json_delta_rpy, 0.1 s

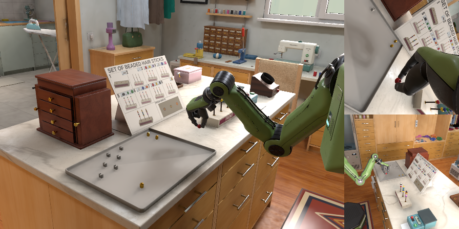R 492 -356 106, -11 -36 -92, 96 -26 -1, 3, tips 15 33 124, 16 58 126, 6 44 69, -10 41 61. Base. Camera 279 697 551, 27 -89 -36, -95 -31 4

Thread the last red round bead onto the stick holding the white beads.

{"arm": {"position": {"x": 0.9, "y": -22.4, "z": 8.2}, "rotation": {"roll": -0.8, "pitch": 0.1, "yaw": -3.9}, "grip": 0.00, "index": {"index_x": -0.6, "index_y": -1.1, "index_z": -0.3}, "middle": {"middle_x": 0.1, "middle_y": 0.1, "middle_z": -1.1}}}
